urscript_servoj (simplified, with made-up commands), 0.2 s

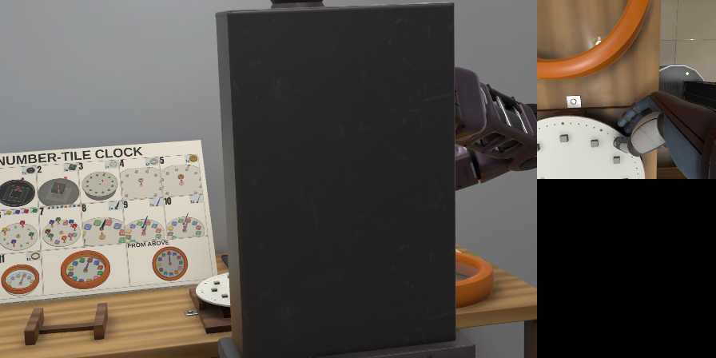R joints 66 56 -103 126 46 -55 -143, 408 -110 818, 60 60 -53, -37 -37 -85, 14, tips 12 26 105, 20 53 106, 5 52 105, -8 34 56, -18 33 50. Torso joints 662. Base. Camera -1015 257 1276, 97 -19 -17, -20 -98 -4
servoj([1.1588, 0.9734, -1.7970, 2.1917, 0.8061, -0.9620, -2.5006])
rq_move(211)
set_thumb([0.012, 0.026, 0.105])
set_index([0.020, 0.053, 0.106])
set_middle([0.005, 0.052, 0.105])
set_ring([-0.008, 0.034, 0.056])
set_little([-0.018, 0.033, 0.050])
set_torso([0.662])
set_base([0.000, 0.000, 0.0000])

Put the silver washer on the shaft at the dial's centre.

servoj([1.2286, 1.0018, -1.7976, 2.2533, 0.9091, -1.0586, -2.5242])
rq_move(209)
set_middle([0.005, 0.053, 0.105])
set_ring([-0.009, 0.033, 0.056])
set_base([0.000, 0.000, 0.0002])
